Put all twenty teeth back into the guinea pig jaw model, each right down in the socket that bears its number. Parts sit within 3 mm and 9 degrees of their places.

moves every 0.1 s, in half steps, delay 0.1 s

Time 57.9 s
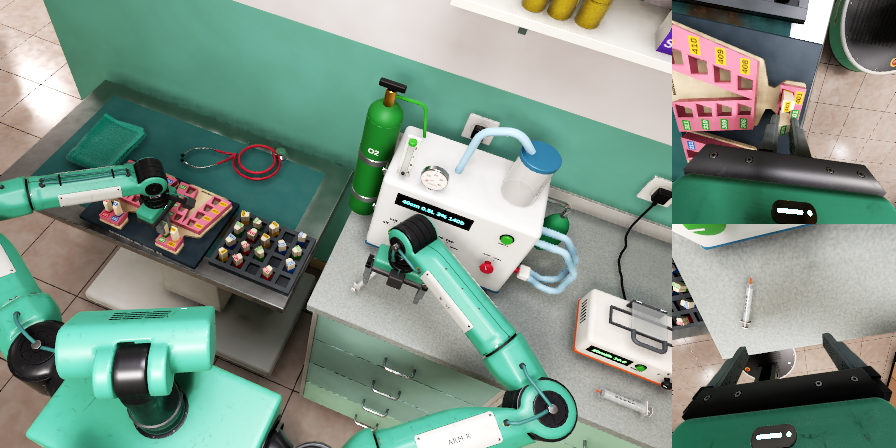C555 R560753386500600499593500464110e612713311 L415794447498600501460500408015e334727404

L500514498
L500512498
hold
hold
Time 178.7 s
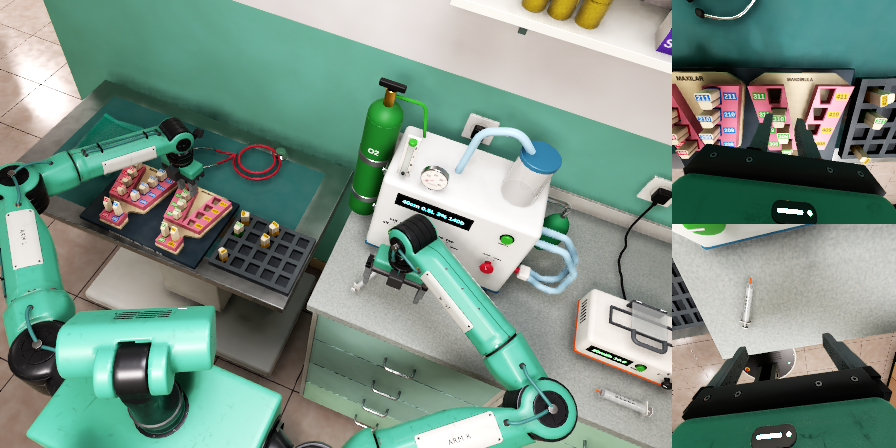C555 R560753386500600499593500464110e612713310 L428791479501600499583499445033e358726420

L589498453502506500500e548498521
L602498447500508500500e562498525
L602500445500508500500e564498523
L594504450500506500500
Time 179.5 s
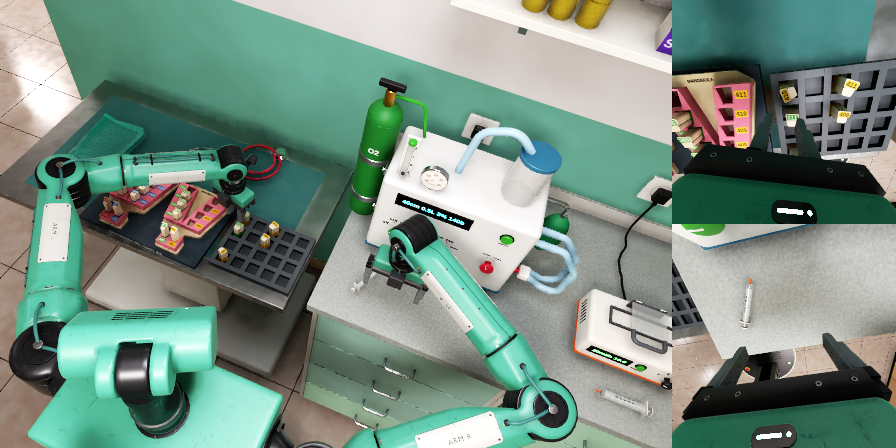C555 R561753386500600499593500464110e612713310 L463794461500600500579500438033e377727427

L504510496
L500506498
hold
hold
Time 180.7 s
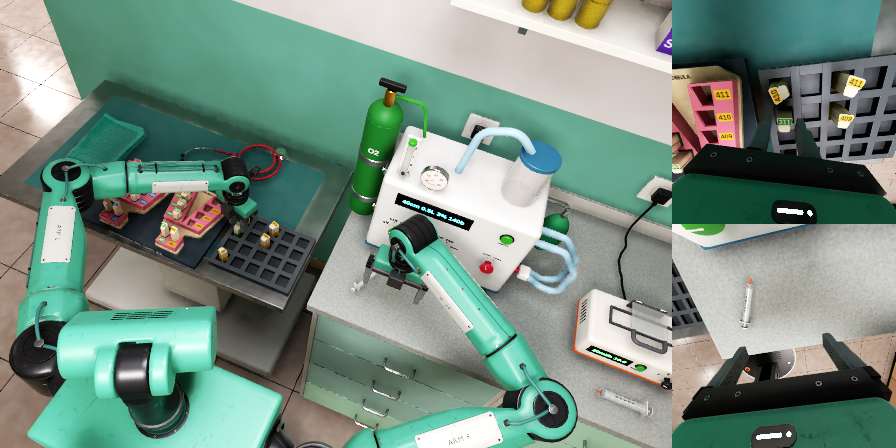C555 R560753386500600499593500464110e612713310 L464802459500600500579500439033e378730427

L500510500
hold
hold
L498498498
hold
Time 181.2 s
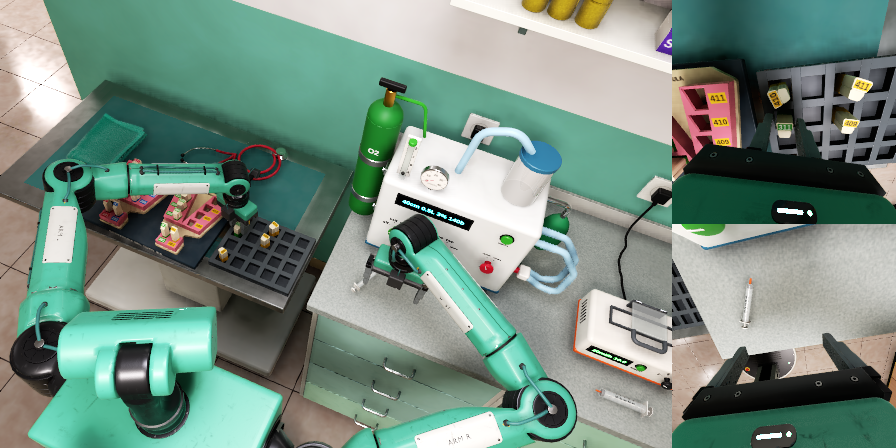C555 R560753386500600499593500464110e612713310 L464804459500600500579500439033e378731427

hold
hold
L498498498500500500485
hold
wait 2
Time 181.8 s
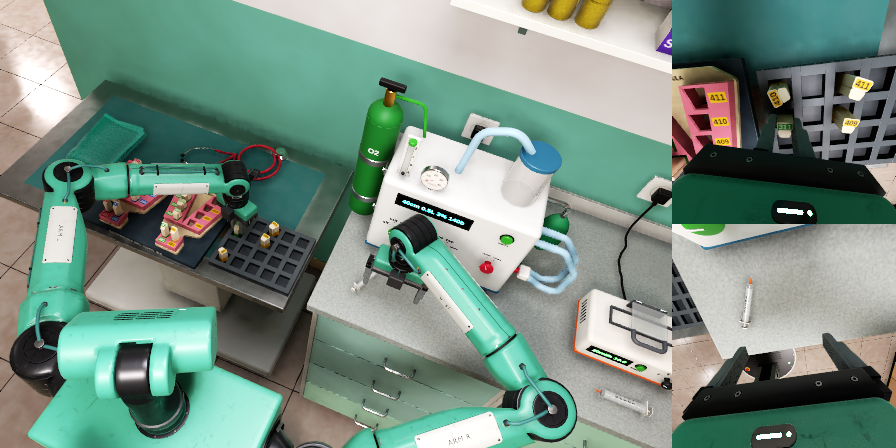C555 R560753386500600499593500464110e612713310 L464804459500600500579500439023e378731427

L500494498
L500486498
L496466502
L489438507500498500500
L476424518
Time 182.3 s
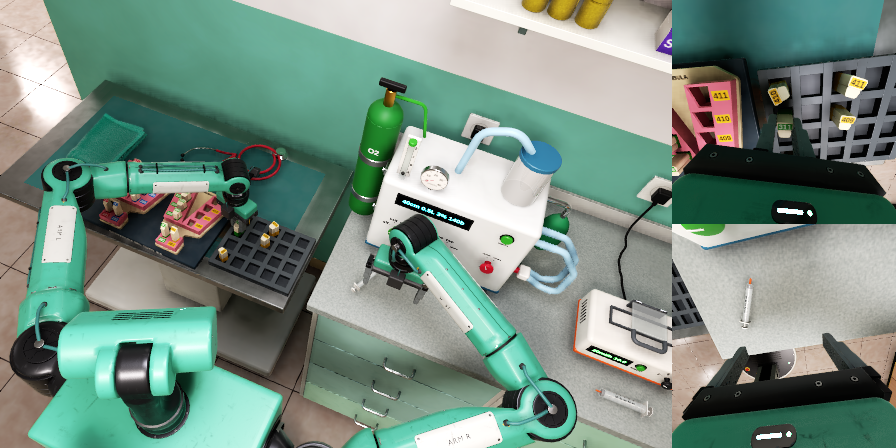C555 R560753386500600499593500464110e612713310 L463799459500600500579500439023e377728427

L456426534500496500500
L434446549500494500500e469474491
L415472563500494500500
L406490572500492500500
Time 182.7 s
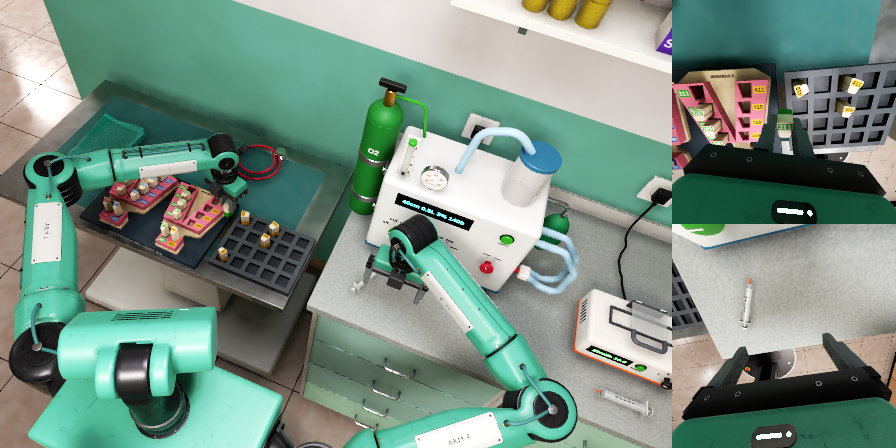C555 R561753386500600499593500464110e612713310 L455786466500600500581500441023e371723425

L401498576502492500500
L410500569502494500500e477502491
L423504558500494502500
L443510542
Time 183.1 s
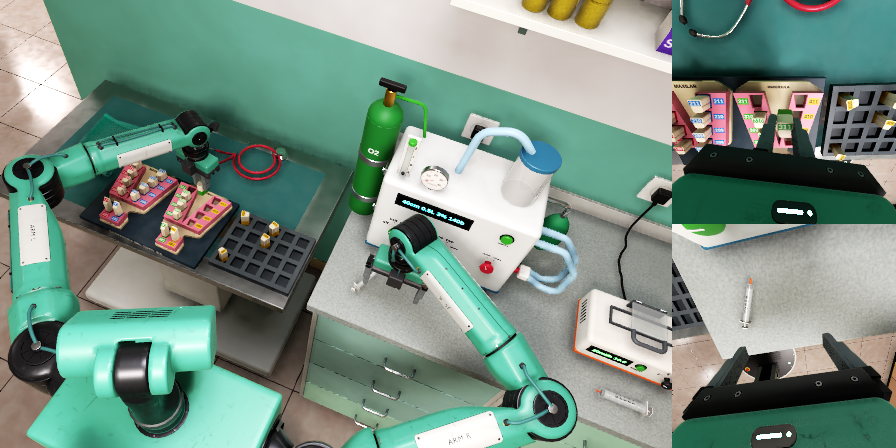C555 R560753386500600499593500464110e612713310 L432785484501600500584499446023e362724422

L465520524502498500500
L483524510502498500500
L494522503
L500516498
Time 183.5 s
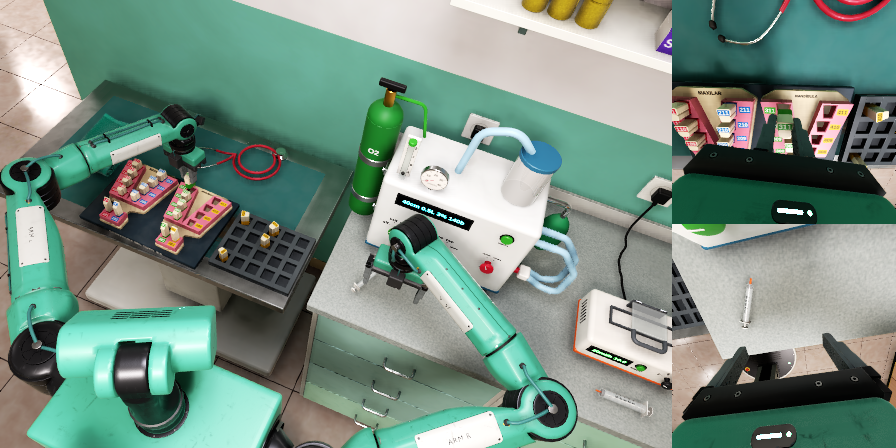C555 R560753386500600499593500464110e612713310 L425790489500600500585500448023e361726421

L502510496
L500506496
L500502498
hold
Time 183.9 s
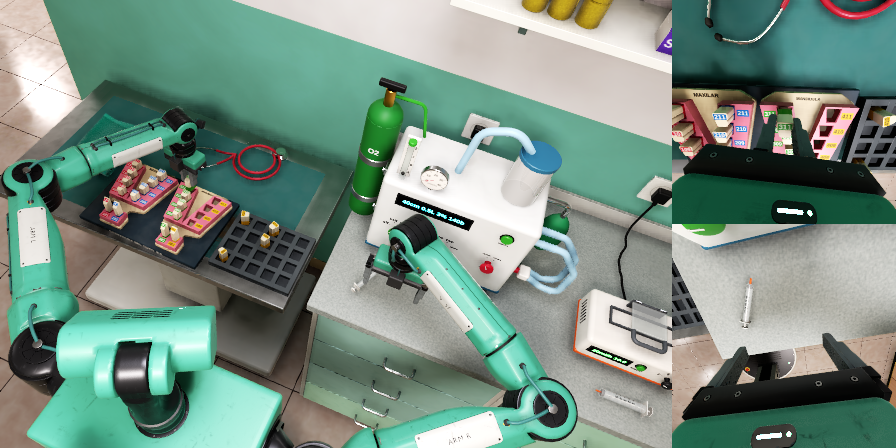C555 R560753386500600499593500464110e612713310 L425792489500600500585500448023e361727422

hold
hold
L500500498
L498504496
L498506496
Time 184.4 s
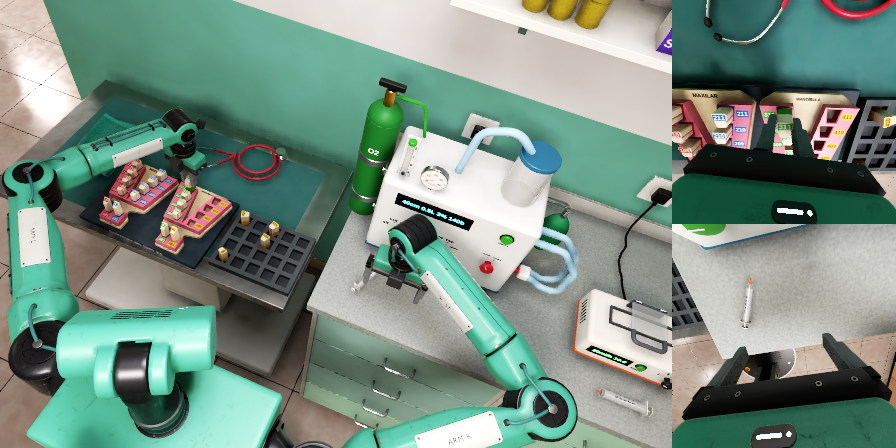C555 R560753386500600499593500464110e612713310 L425793489500600500585500448023e361727422

L498508498
L498508498
L498508498
L500506498
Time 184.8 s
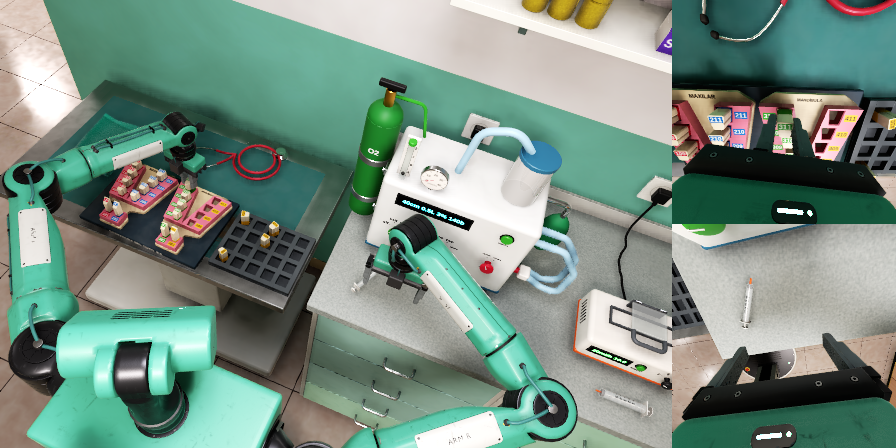C555 R560753386500600499593500464110e612713310 L425795489500600500585500448023e361728422

L500510498
L500512500
L500512498
L500512498
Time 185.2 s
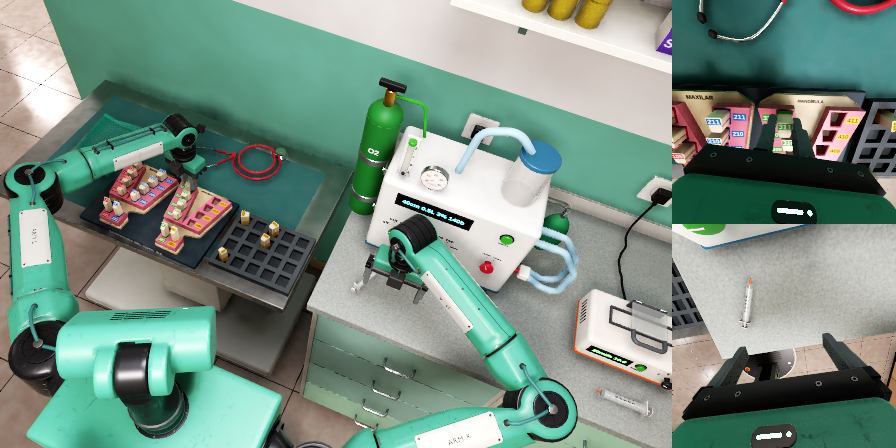C555 R560753386500600499593500464110e612713310 L425796489500600500585500448023e362729422

L498512498
L498512498
L500512498
L500512498
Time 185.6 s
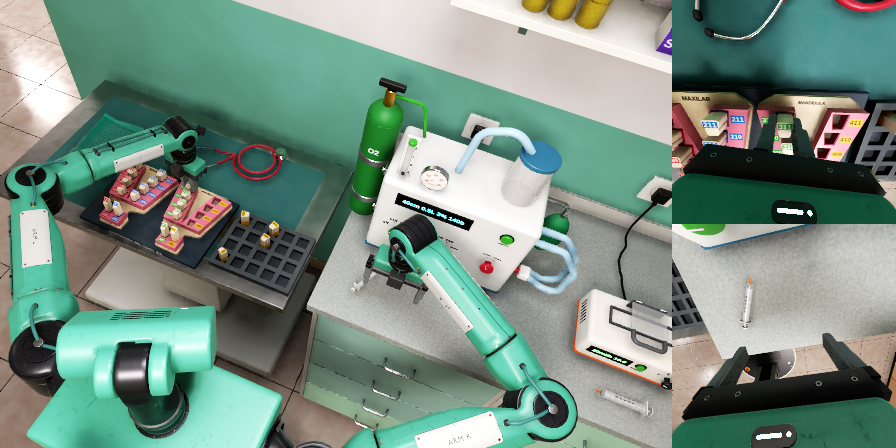C555 R560753386500600499593500464110e612713310 L425798489500600500585500448023e362730422

L500512498500500502500e512498505
hold
hold
hold
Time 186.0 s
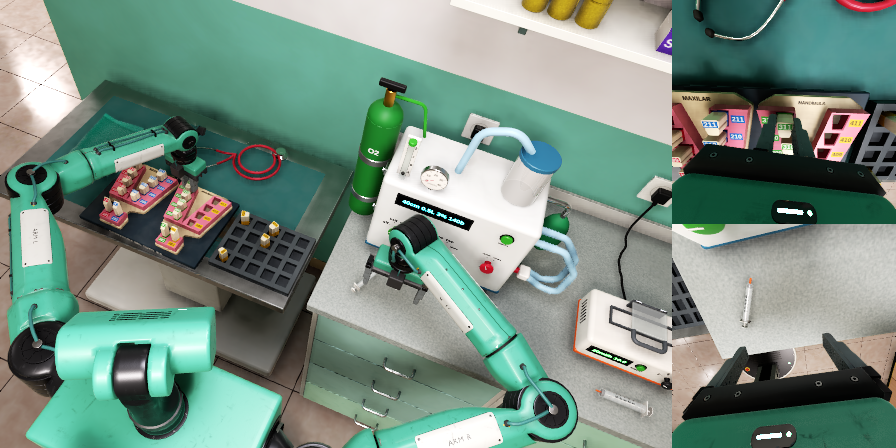C555 R560753386500600499593500464110e612713311 L425798489500600500585500448023e362729422

L498510498500500500510
L498508498500500500508
L500506498
L500492498
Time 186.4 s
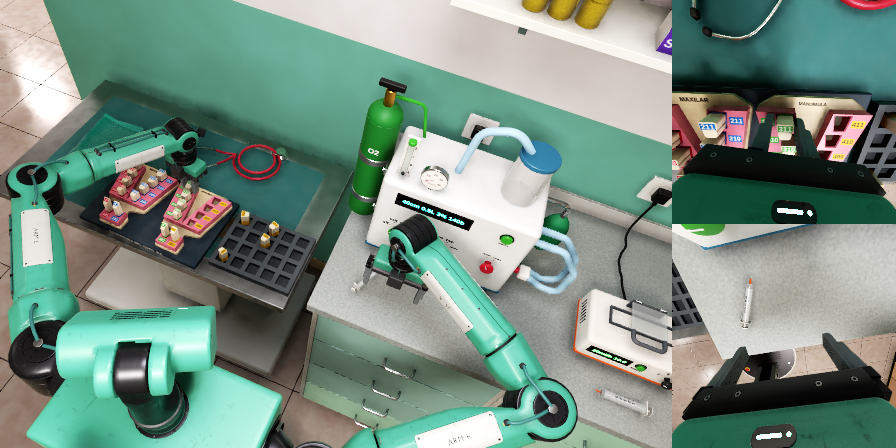C555 R560753386500600499593500464110e612713310 L425800489500600500585500448031e362729422

L498482498
L498478498
L500468498
L502462496500502500500
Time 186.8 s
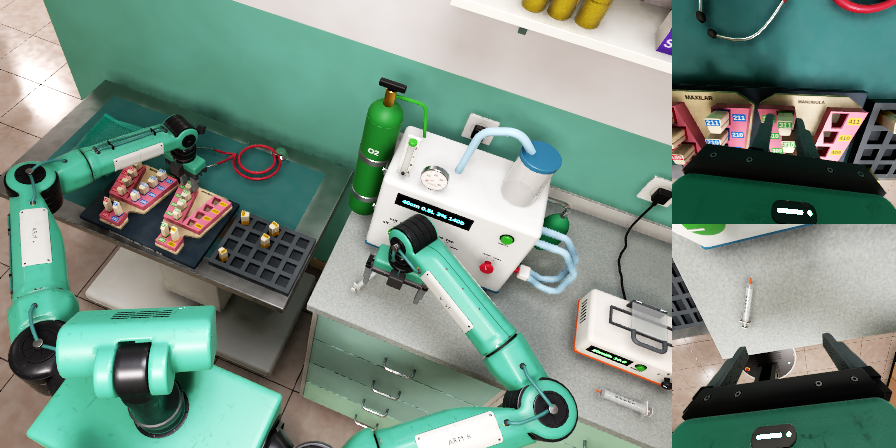C555 R560753386500600499593500464110e612713310 L425796489500600500585500448031e362728422

L505470488500510500500
L511486477500520500500
L521496458500536500500
L530498441500550500500
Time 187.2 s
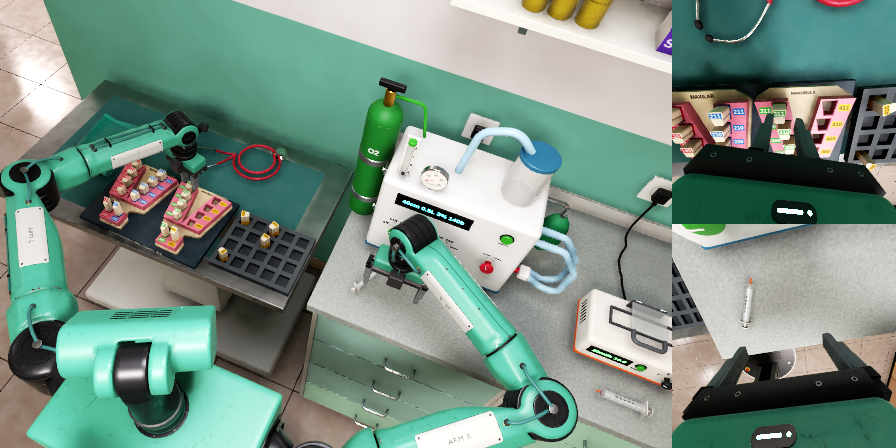C555 R560753386500600499593500464110e612713310 L428791484500600500576501435031e360726421

L540498426500564500500e494496497
L547498415498576500500e496492498
L550498409498580498500e500498500
L550498409498580498500e500500500
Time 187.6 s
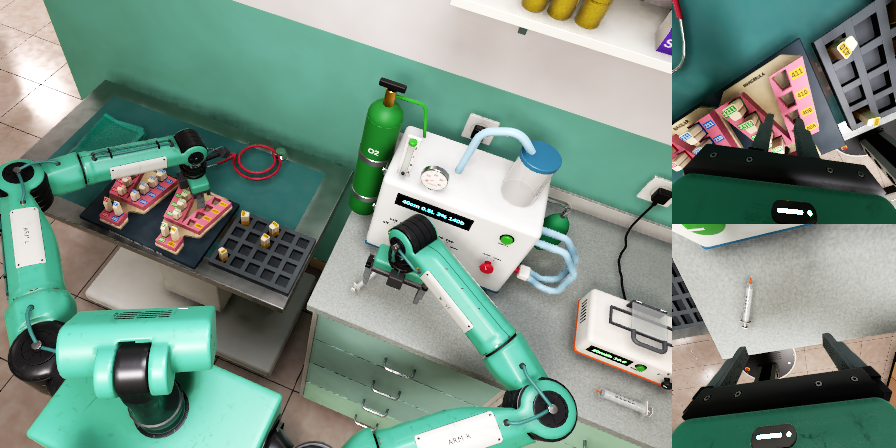C555 R560753386500600499593500464110e612713310 L436792469499600500538501407031e358725420

L548498409500582500500e512498505
L548498409500582500500
L548500413498578498500
L545504418498572500500
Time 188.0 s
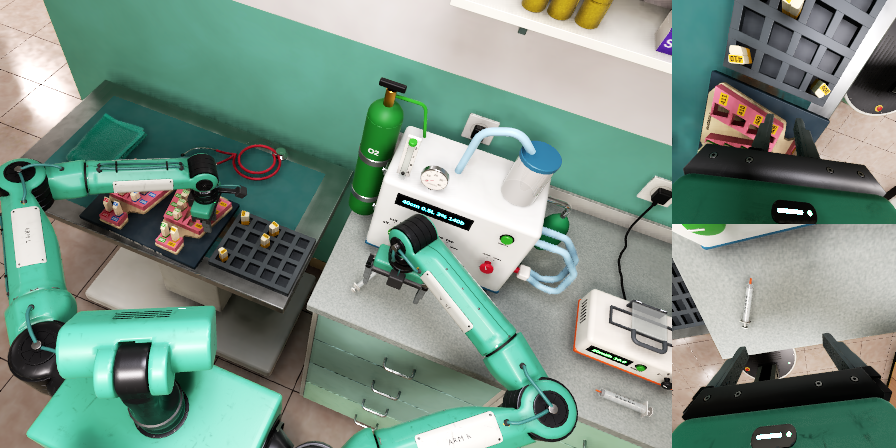C555 R560753386500600499593500464110e612713310 L448792447500600501470501405031e360725421

L535510435498558500500
L525518452498542500500e517504508
L513520471500524498500
L506516485500512500500
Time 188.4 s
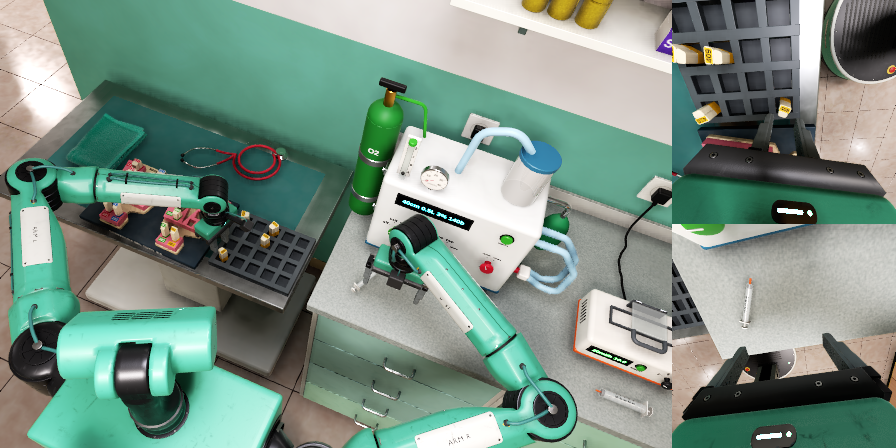C555 R560753386500600499593500464110e612713310 L454795436500600500441500419031e363726422

L501510494
L500506496
L500504498
hold
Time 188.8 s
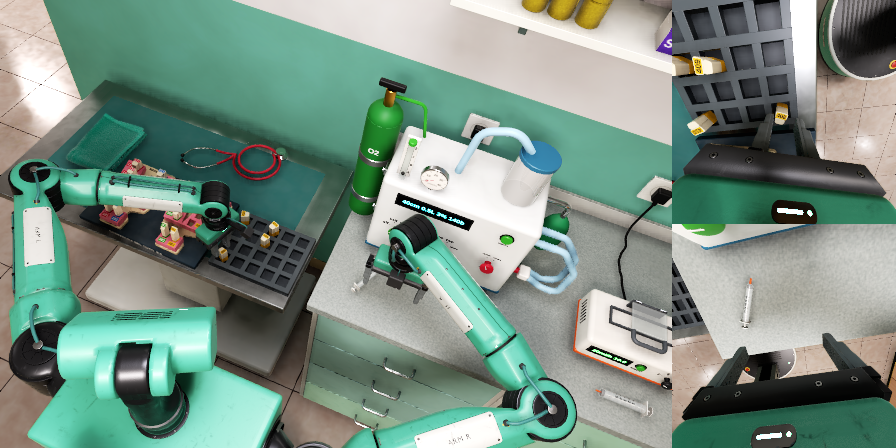C555 R560753386500600499593500464110e612713311 L455797435500600500438500421031e364727423

hold
hold
L500502500
L504506502500496498500
L504508502
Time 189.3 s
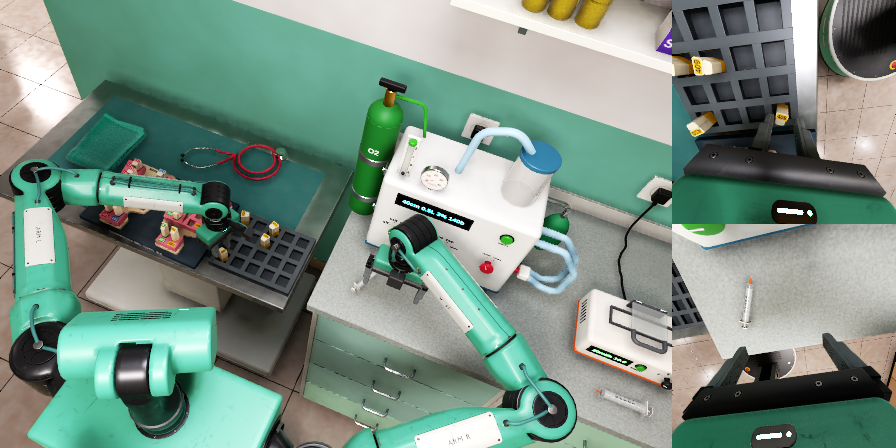C555 R560753386500600499593500464110e612713310 L455798436500600500439500421031e364728423

L500508500
L498516498
L498522498
L498518500
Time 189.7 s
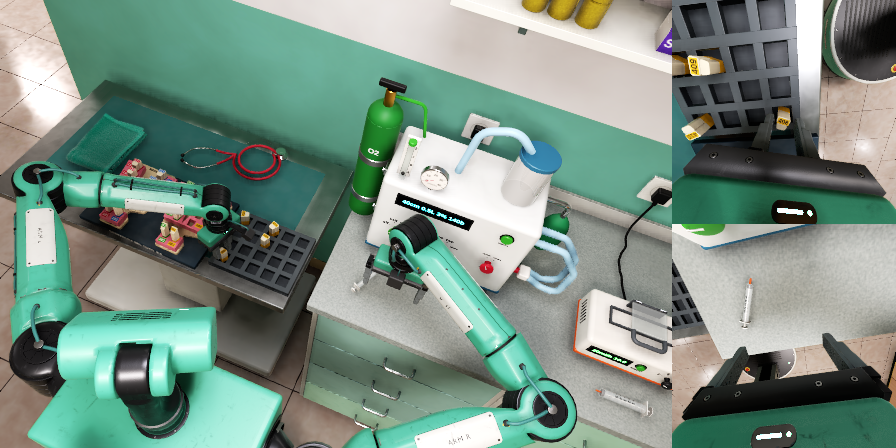C555 R560753386500600499593500464110e612713310 L456801436501600500440500420031e365729423

L500510500
L500504498
hold
hold
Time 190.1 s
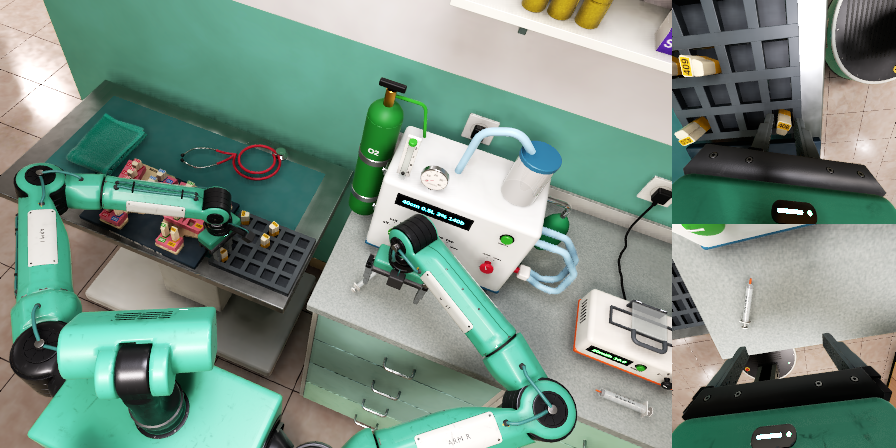C555 R560753386500600499593500464110e612713310 L456804436501600500440500420031e365731423

hold
L498498500500500500485
hold
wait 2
L500494498
